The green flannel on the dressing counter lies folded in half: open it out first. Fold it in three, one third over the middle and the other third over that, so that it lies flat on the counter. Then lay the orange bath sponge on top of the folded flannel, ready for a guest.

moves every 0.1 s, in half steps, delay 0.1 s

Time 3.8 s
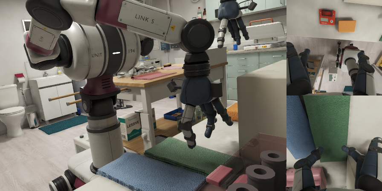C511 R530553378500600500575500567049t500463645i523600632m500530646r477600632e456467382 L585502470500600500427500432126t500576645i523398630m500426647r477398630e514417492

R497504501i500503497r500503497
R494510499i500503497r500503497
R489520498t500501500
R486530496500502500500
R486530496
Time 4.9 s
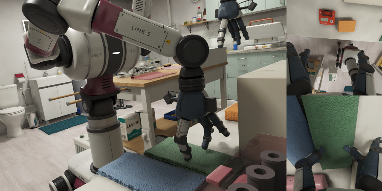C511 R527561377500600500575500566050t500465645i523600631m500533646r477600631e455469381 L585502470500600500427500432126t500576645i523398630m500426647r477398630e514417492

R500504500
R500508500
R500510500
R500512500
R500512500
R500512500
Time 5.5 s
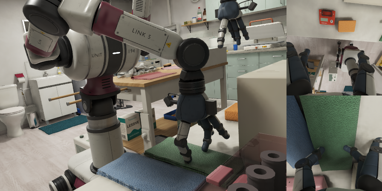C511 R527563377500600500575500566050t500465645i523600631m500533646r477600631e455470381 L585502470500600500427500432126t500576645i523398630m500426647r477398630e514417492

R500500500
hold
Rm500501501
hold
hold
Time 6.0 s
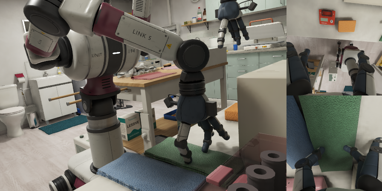C511 R527563377500600500575500566050t500465645i523600631m500533646r477600631e455470381 L585502470500600500427500432126t500576645i523398630m500426647r477398630e514417492

hold
R502498504t500502500i500502498m500498500r500502498
R503496507t500511500m500489500
R506496513t500512500m500489500
R507498516t500505499m500493498
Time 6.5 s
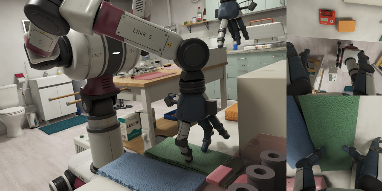C511 R527563378500600500576500566036t500472645i523599632m500525647r477599632e456470381 L585502470500600500427500432126t500576645i523398630m500426647r477398630e514417492

R507500516t500514496i500500499m500479493r500500499
R505500512t500522492i500497502m500468486r500497502
Ri500495504m500472487r500495504
Rt500513496i500495503m500486495r500495503
Rt500507499i500497502m500495500r500497502
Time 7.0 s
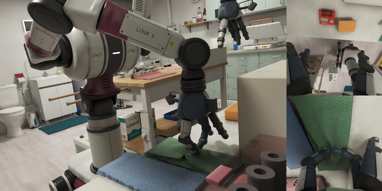C511 R528562381500600500575500566001t500485641i523591638m500504640r477591638e457469382 L585502470500600500427500432126t500576645i523398630m500426647r477398630e514417492

Rt500503501i500498501m500499502r500498501
Rt500502500m500502502
Rt500502500m500503502
R500502500t500500501i500506496m500504503r500506496
R500506500t500499501i500509494m500505503r500509494
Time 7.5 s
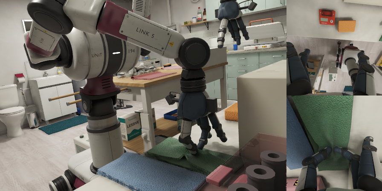C511 R528562381500600500575500566004t500486643i523585642m500508643r477585642e457469382 L585502470500600500427500432126t500576645i523398630m500426647r477398630e514417492

R500508500i500510493r500510493
R500508500t500499501i500509493r500509493
R500510500i500507494r500507494
R500500500i500507494m500502501r500507494
Ri500507494r500507494
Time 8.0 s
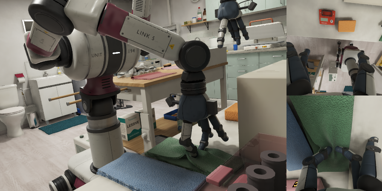C511 R528563381500600500576500566007t500485644i523593637m500510645r477593637e457470382 L585502470500600500427500432126t500576645i523398630m500426647r477398630e514417492

Ri500507494r500507494
hold
Ri500506495r500506495
hold
hold
R495502504
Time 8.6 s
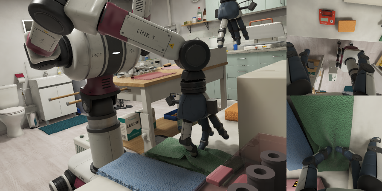C511 R528563381500600500575500566008t500485644i523597634m500510645r477597634e457470382 L585502470500600500427500432126t500576645i523398630m500426647r477398630e514417492

R489502510i500504496r500504496
R483504520m500502501
R478504529502500501500
R487502537
R508502542502498501500
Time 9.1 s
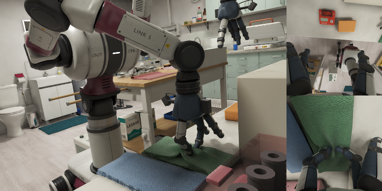C511 R525563385500600500576500565008t500485644i523597634m500511646r477597634e455466382 L585502470500600500427500432126t500576645i523398630m500426647r477398630e514417492

R531502546500496500500i500505496r500505496
R543502544500496500500
R549502543500494500500e541518525
R551502544
R551504544501496498500
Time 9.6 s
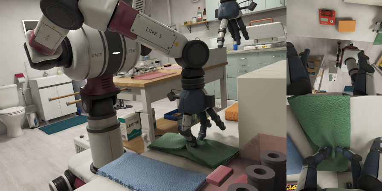C511 R533563396499600500573501568009t500484644i523601631m500511646r477601631e465468389 L585502470500600500427500432126t500576645i523398630m500426647r477398630e514417492

R551504544501494498500
R545502538
R535502530
R520502517501498498500
R503502502
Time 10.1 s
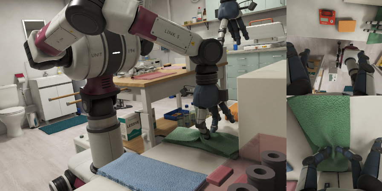C511 R544563405500600500571500570009t500484644i523601630m500511645r477601630e473471395 L585502470500600500427500432126t500576645i523398630m500426647r477398630e514417492

R494502494t500498500m500503501
R494502494i500501499m500503501r500501499
R494502494t500491501m500510501
R494502494t500490501m500511501
R494502494t500489501i500502498m500512500r500502498
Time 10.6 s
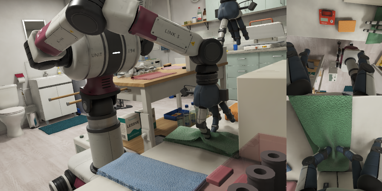C511 R543563404500600500571500571016t500482644i523601631m500515646r477601631e472470394 L585502470500600500427500432126t500576645i523398630m500426647r477398630e514417492

R496502495t500487501m500513501
R496502495t500488501m500514501
R496502495t500483500m500518500
Rt500485500m500517500
R498502499t500487500m500514500
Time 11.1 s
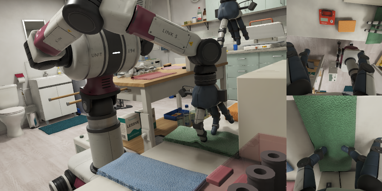C511 R542563403501600500571499570047t500467645i523601631m500532646r477601631e471470393 L585502470500600500427500432126t500576645i523398630m500426647r477398630e514417492

hold
Rt500503500i500501499m500495500r500501499
Rt500514498i500499501m500479497r500499501
Rt500524495i500496503m500465491r500496503
Rt500526493i500493505m500465488r500493505
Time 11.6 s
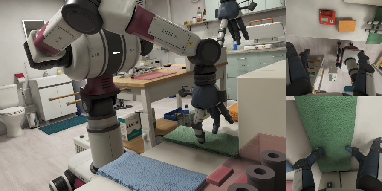C511 R541563403500600500571500571043t500467644i523600632m500528645r477600632e471470393 L585502470500600500427500432126t500576645i523398630m500426647r477398630e514417492

Rt500518496i500493505m500481494r500493505
Rt500509500i500493505m500497502r500493505
Rt500503502i500493504m500503505r500493504
Rt500501501i500493504m500504504r500493504
Rt500501501i500493504m500504503r500493504
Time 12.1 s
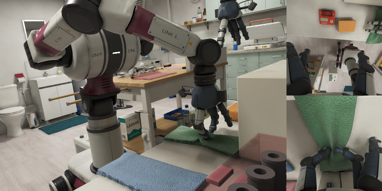C511 R541563403500600500571500571008t500484643i523589639m500510642r477589639e471470393 L585502470500600500427500432126t500576645i523398630m500426647r477398630e514417492

Rt500500501i500495503m500504502r500495503
Ri500499500m500505502r500499500
Ri500504498m500504502r500504498
Rt500499501i500508495r500508495
Ri500509495m500503502r500509495
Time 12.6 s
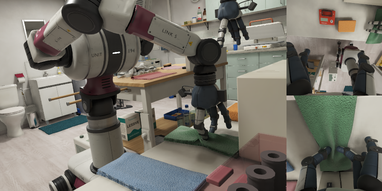C511 R542563403500600500571500571013t500484643i523587641m500514645r477587641e471470393 L585502470500600500427500432126t500576645i523398630m500426647r477398630e514417492

Ri500508495r500508495
Rt500497501m500504501
Rt500489501i500505496m500511501r500505496
Rt500480501i500507494m500520501r500507494
Rt500479501i500507494m500520501r500507494
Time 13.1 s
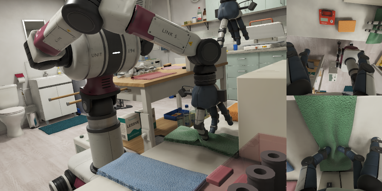C511 R542563403500600500571500571023t500479644i523597634m500520646r477597634e471470393 L585502470500600500427500432126t500576645i523398630m500426647r477398630e514417492

Rt500481500m500518500
Rt500485500m500514500
Rt500487500m500512500
Rt500490500m500509500
R498486499t500486499m500512499 L493508496500508500500t500492500m500509500
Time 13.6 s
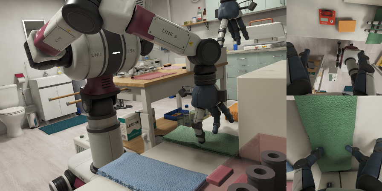C511 R542563403500600500571499571065t500458645i523603629m500541646r477603629e471470393 L585502470500600500427500432126t500576645i523398630m500426647r477398630e514417492

R498458499t500487499e489480496 L482520487500524500500t500488500m500512500
R482438487t500492499m500501500e471466485 L468538479500544500500t500489500m500511500
R450436466t500502501m500496501e447454471 L453554470500562500500t500491499m500511499
R423442450t500506501m500494501e421448460 L445564463500572500500t500493500m500511500
R407450440501502503500t500507501e405456456 L442568461500576500500t500493500m500511500
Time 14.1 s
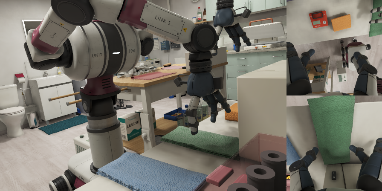C511 R535551398501600500571500571080t500449644i523603629m500547646r477603629e459460387 L578511465500600500407500463102t500562645i523398630m500442647r477398630e513417493

R403456436501502503500e403464459 L442568461500576500500t500494500m500512500
R402458435e399470463 L443568464500576500500t500493499m500512500
R402456435501502503500e393474469 L443568464499574502500t500493499m500512500
R400456434e396480475 L444566462497574501500t500492499m500512500
R399458435e393484481 L445566460497576501500t500491500m500512500
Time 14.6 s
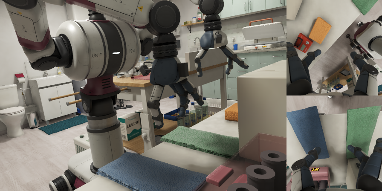C511 R509539381500600500572500570072t500454645i523603629m500544647r477603629e431452378 L562529454500600501405500532075t500553645i523398630m500460647r477398630e517419491

R399458435499502502500e394492486 L444564457500578500500t500491500m500512500
R400456434 L447558448500578500500t500490500m500511500
R400456434 L449548437502578501500t500491500m500505500
R412462441501502503500 L455540427502578501500t500489500m500504500
R433470453 L460530418502576501500t500488500e521540461
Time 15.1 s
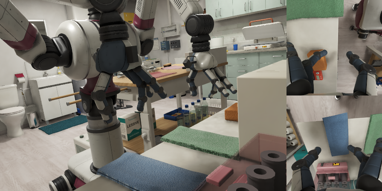C511 R483527364501600500572500569072t500454645i523603629m500544647r477603629e404451376 L548545440500600502451499587049t500540645i523398630m500474647r477398630e522427482

R456482472 L462524415503576499500t500488500e524542463
R481492489 L465522414503576499500t500498500m500505499e528550461
L465524414503574499500t500492498i500501501m500515495r500501501e526554460
R501502498 L465524414502574501500t500498500i500499499m500501500r500499499e517558456
L463522413502576501500t500491498i500501501m500507498r500501501e517564456
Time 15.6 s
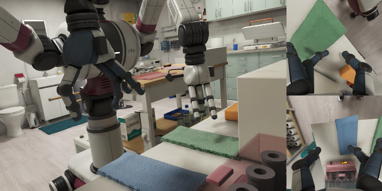C511 R475524359500600500573500568072t500454645i523603629m500544647r477603629e399451377 L538551417502600504519495598028t500529644i523399630m500483644r477399630e527440471

L460524414503576499500t500498500i500499499m500492502r500499499e517574456
R501500498 L467522422503566499500t500499501e520574463
L475516441502552501500t500501501e514560473
L484512465500532500500i500498498m500496501r500498498e508540482
L493506484498514499500
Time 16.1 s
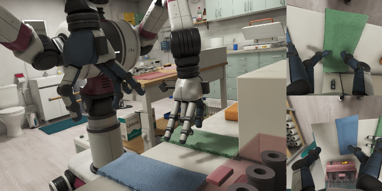C511 R475524359499600500573501568072t500454645i523603629m500544647r477603629e399452377 L530557398505600505571493570031t500526645i523399631m500477646r477399631e531457462

L499500497
hold
Li500497497r500497497
hold
hold
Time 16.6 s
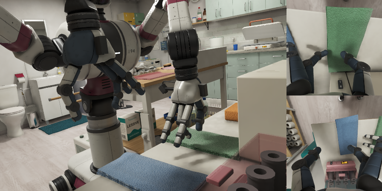C511 R475524359499600500573500568072t500454645i523603629m500544647r477603629e399452377 L530557397505600504573493568033t500526645i523399631m500476647r477399631e532457462

R500500500 L500500500
L500502500
hold
hold
hold
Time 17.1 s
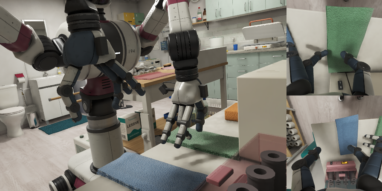C511 R475524359499600500573500568072t500454645i523603629m500544647r477603629e399452377 L530557397505600504573493568033t500526645i523399631m500476647r477399631e532457462

hold
Le521512503
Le540524507
Le545528510
Le543532509
L498504499e538536506
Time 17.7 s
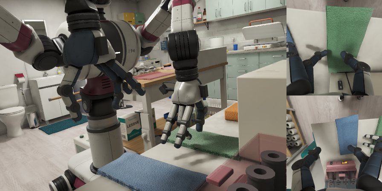C511 R475524359499600500573500568072t500454645i523603629m500544647r477603629e399452377 L530557397505600505573493568033t500526645i523399631m500476647r477399631e540463464

L494520490500496500500e515538495
L490534485500494500500e494538483
L490532489
L496522495500498500500
R502500501 L500512500
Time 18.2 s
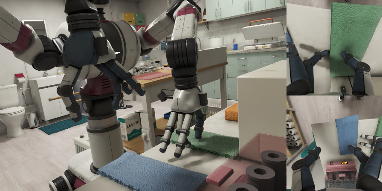C511 R475524359499600500573500568072t500454645i523603629m500544647r477603629e399452377 L528563395505600505571493570033t500526645i523399631m500476647r477399631e541470462

L500506500t500496500i500498498m500504500r500498498
L500504500t500497499i500499499m500505499r500499499
Lt500496500i500498498m500503500r500498498
Lt500497499i500498498m500504499r500498498
Li500500499r500500499
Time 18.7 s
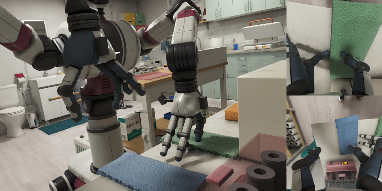C511 R475524359499600500573500568072t500454645i523603629m500544647r477603629e399451377 L528564395505600505571493570027t500524645i523400632m500480646r477400632e541471461

Li500501501r500501501
L500502500498500503500t500498500
L501500503488500512500t500498500i500500499m500501500r500500499
L504496505478500522500
L508494507474500529500i500501500m500501500r500501500
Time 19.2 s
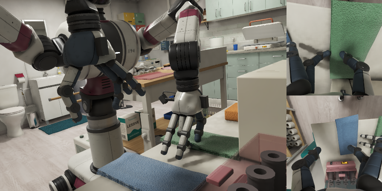C511 R475524359499600500573500568072t500454645i523603629m500544647r477603629e399451377 L529563395498600497571503571023t500523644i523403634m500482646r477403634e547469466

L506496506474500529500t500498500i500504503m500501500r500504503
L504498505475500527500t500498500i500503502r500503502
L504498505477500523500i500503502m500501500r500503502
L502498504486500515500
Lt500499500m500501500r500501501
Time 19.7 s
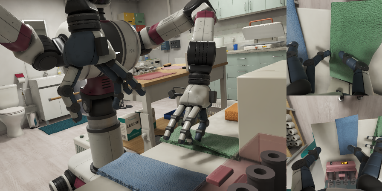C511 R475524359499600500573500568072t500454645i523603629m500544647r477603629e399452377 L530562396478595478567531567019t500520644i523407636m500483646r477407636e561470477

Lt500499500i500500501m500502500
R498500499 L500502500499500502500
hold
Li500500499r500499500
Lt500500501i500498498m500499500r500498499
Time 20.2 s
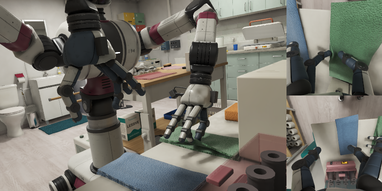C511 R475524359499600500573500568072t500454645i523603629m500544647r477603629e399452377 L530562396477595477567532567017t500519644i523407637m500485646r477407637e561471478

Lt500499501m500501500r500498498
L500502500t500498500i500501501m500503499r500501500
L500504500501500498500t500497500i500504503m500504499r500503502
L500506500511500490500t500497499i500506504m500504499r500505503
L498506499518500481500i500505503r500505503e460490465
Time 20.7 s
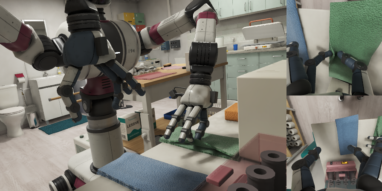C511 R475524359499600500573501568072t500454645i523603629m500544647r477603629e399452377 L530563396480596480568528568010t500516644i523409638m500488645r477408637e560470476

L496506495523500477500t500498500i500504502m500503500r500504503
L496504495522500478500i500503502r500503502
L497504498513500487500
hold
R502500501 L500502500i500499499r500498499
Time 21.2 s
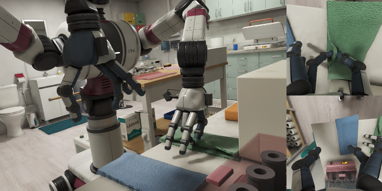C511 R475524359499600500573501568072t500454645i523603629m500544647r477603629e399452377 L529563396494600494570508570006t500514643i523413640m500490645r477413640e550469468

Lt500501501i500496498m500499501r500496498
L500502500499500502500t500500501i500495497m500500501r500495497
L502500501495500504500t500499500i500497498m500502499r500498499
R500500500 L502500501491500507500t500497499m500505498
L502500501493500508500t500494498i500504502m500509496r500504502
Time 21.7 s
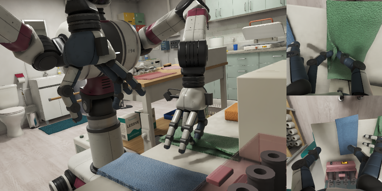C511 R475524359499600500573500568072t500454645i523603629m500544647r477603629e399451377 L530563396492599491570512570004t500513643i523409638m500491645r477409638e552468469

L502500504493500508500i500507504r500505503
L502502504490500508500i500507504m500508497r500506504
L504500505488500512500t500495499i500507504r500507504
L502498504492500509500i500507503
L505494503494500506500i500506503r500503501
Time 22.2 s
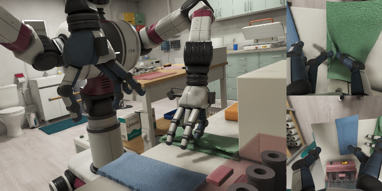C511 R475524359499600500573500568072t500454645i523603629m500544647r477603629e399451377 L530563397484597484569523569002t500511643i523418643m500491645r477417643e557469474

L509486508493500508500t500495498m500509496r500503501
L519476516488500512500m500510496r500503501
L529466526486500515500r500503501
L535462535485500517500e559502577
L542468543487500513500e557506580
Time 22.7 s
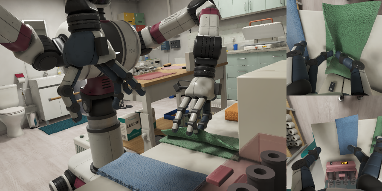C511 R475524359499600500573500568072t500454645i523603629m500544647r477603629e399451377 L536556402474593474566537566001t500511643i523422645m500492645r477422645e568468487

L547478546489500510500
L549486547492500509500t500495498
L549492547493500508500
L548498549498502503500
L549502547505502496500
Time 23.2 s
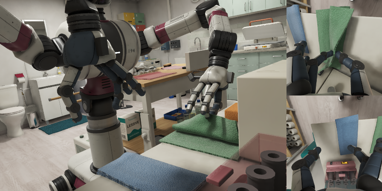C511 R475524359499600500573500568072t500454645i523603629m500544647r477603629e399451377 L548552415467589467563546562001t500511643i523422645m500492645r477422645e578470506

L550508546511500490500
L546512544515498486500
L539516540516500484500e497484505
L533518534516500484500e497490498
L525518524514500488500
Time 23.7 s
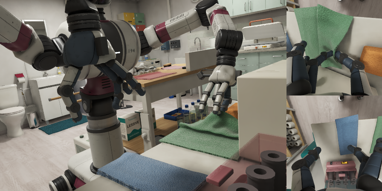C511 R475524359499600500573500568072t500454645i523603629m500544647r477603629e399451377 L560556426478595478567531567001t500511643i523422645m500492645r477422645e579466511

L517510515511500490500
L508504510
L502502504
hold
hold
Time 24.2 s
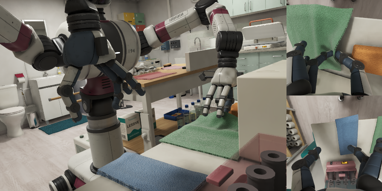C511 R475524359499600500573500568072t500454645i523603629m500544647r477603629e399451377 L562557429482597483569525568001t500511643i523422645m500492645r477422645e578465510

hold
hold
L498500499
L498498499
hold
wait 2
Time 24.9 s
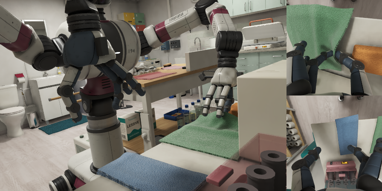C511 R475524359499600500573500568072t500454645i523603629m500544647r477603629e399451377 L562557428482597482569525568001t500511643i523422645m500492645r477422645e578465510

hold
Lt500499500i500493496m500504498r500493497
Lt500505501i500484491m500495500r500486492
Lt500509501i500482489m500490501r500482489
Lt500510501i500486491m500489501
Lt500507501i500489492r500490493
Li500493494m500497501r500493494
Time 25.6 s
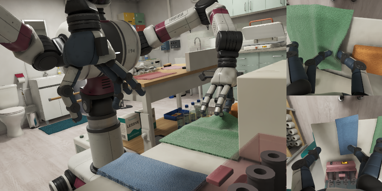C511 R475524359499600500573500568072t500454645i523603629m500544647r477603629e399451377 L562557428482597482569525568018t500519645i523403634m500483646r477404634e578465510

Lr500494495
L500498500t500502500i500499499m500498500
L501486503t500502500i500496496r500498499
L497472498502500497500t500504500i500496496m500497500
L477466477508500491500t500503500
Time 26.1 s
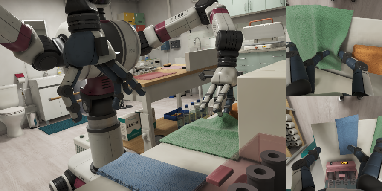C511 R475524359499600500573500568072t500454645i523603629m500544647r477603629e399451377 L562555429483597483569525569025t500522645i523400631m500479646r477397628e578463510

L453472454515500486500i500497498m500498500
L433488432516500484500i500498498e441478395
L424504425516500484500i500497497e432494387
L422518424513500487500e428510390
L422522424508500491500e428520402
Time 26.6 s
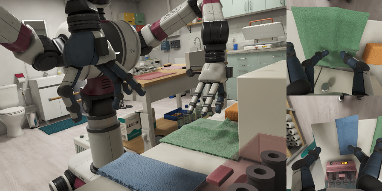C511 R475524359499600500573501568072t500454645i523603629m500544647r477603629e399451377 L547552414495600496571506571029t500524645i523398630m500477647r477397629e562459484

L424526425506500494500e429530411
L429526428504500493500e429536420
L441520442503500495500
L456512460502500497500
L477508480
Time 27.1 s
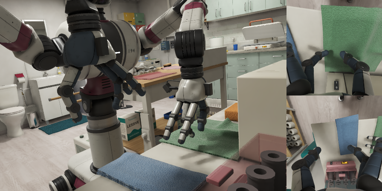C511 R475524359499600500573500568072t500454645i523603629m500544647r477603629e399451377 L529557396501600502571498571029t500524645i523397629m500477647r477397629e545467465

hold
hold
hold
hold
hold
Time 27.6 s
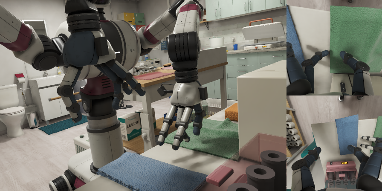C511 R475524359499600500573500568072t500454645i523603629m500544647r477603629e399451377 L528558395501600501571498571029t500524645i523397629m500477647r477397629e544468464

L502500501
L504500500
hold
hold
L503500502t500499500m500501500
L518496513496502495500t500498499m500503499
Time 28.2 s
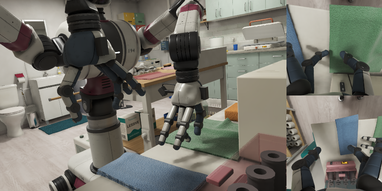C511 R475524359499600500573500568072t500454645i523603629m500544647r477603629e399451377 L528558395501600501571498571029t500524645i523397629m500477647r477397629e545468465

L537492524491502492500t500491497i500504503m500513496r500502502
L563486539485504486500t500498499i500500501m500503499r500501500
L580484550481504484500t500492498i500503503m500511497r500502502e548446564
L587486554482504487500t500501501i500498499m500496502r500499499
L587494554487504490500t500497500i500501501m500505499r500498498
